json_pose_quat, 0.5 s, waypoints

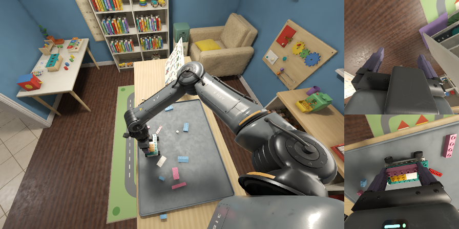R 472 -180 85, 0 0 -100, 68 -74 0, 78. L 207 610 97, 0 0 -100, 0 -100 0, 94. Base. Head -55 58. Camera 200 -57 831, 31 -44 -84, -82 -58 0
{"right": {"position": [0.472, -0.180, 0.085], "rotation": [0.001, -0.932, -0.363, 0.001], "gripper": 0.078}, "left": {"position": [0.207, 0.610, 0.097], "rotation": [0.000, 1.000, 0.000, 0.000], "gripper": 0.094}, "base": [0.000, 0.000, 0.000], "head": [-0.958, 1.007]}

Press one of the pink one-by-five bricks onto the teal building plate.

{"right": {"position": [0.469, -0.179, 0.075], "rotation": [-0.002, -0.930, -0.367, 0.000], "gripper": 0.068}, "left": {"position": [0.207, 0.611, 0.097]}, "head": [-0.952, 1.007]}
